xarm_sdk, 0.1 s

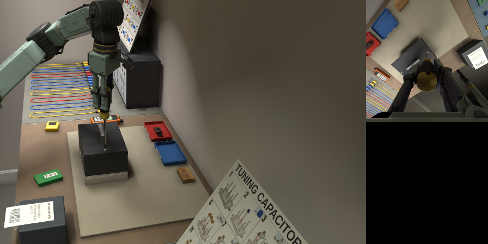R 609 -55 291, -3 4 -100, -63 -78 -2, 32. Base. Camera 473 -1078 750, 31 84 -45, 95 -31 7
arm.set_servo_cartesian([609.4, -54.7, 291.2, -179.1, 3.0, -39.0])
arm.set_gripper_position(225)
base.move(0.0, 0.0, 0.0)

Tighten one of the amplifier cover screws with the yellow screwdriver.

arm.set_servo_cartesian([608.7, -54.5, 292.7, -179.1, 3.0, -12.0])
arm.set_gripper_position(161)
base.move(0.1, 0.0, 0.0)
